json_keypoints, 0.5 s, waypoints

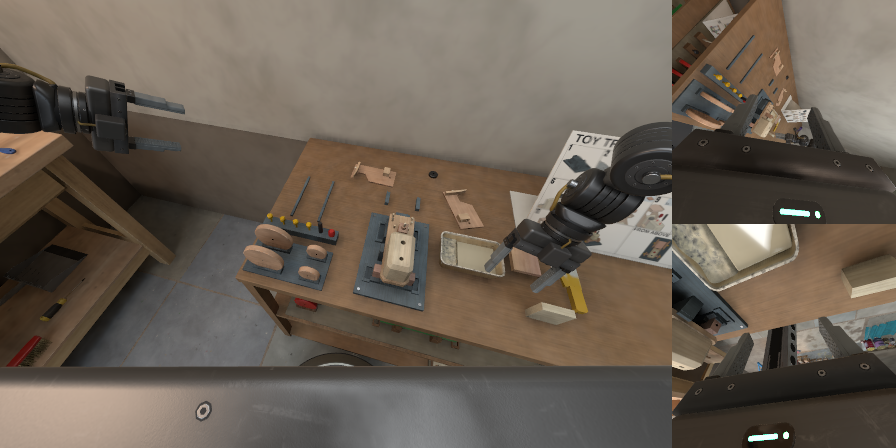R 335 -385 911, -28 26 -92, -41 -90 -13, 92. L 557 316 1122, 43 -75 -51, 25 -44 86, 71. Base. Head 0 55. Camera 122 -1 1411, 57 0 -82, 0 -100 0
{"right": {"points": [368.5, -416.0, 1022.2, 357.9, -334.2, 918.7, 312.2, -435.2, 904.0]}, "left": {"points": [505.2, 405.9, 1182.8, 568.3, 296.3, 1161.3, 545.7, 336.2, 1082.9]}, "base": [0.0, 0.0, 0.000], "head": [-0.002, 0.959]}

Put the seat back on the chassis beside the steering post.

{"right": {"points": [339.8, -525.4, 974.2, 297.9, -453.3, 870.3, 264.9, -564.4, 871.2]}, "left": {"points": [505.8, 406.7, 1182.3, 569.0, 297.2, 1160.9, 546.3, 337.1, 1082.5]}}
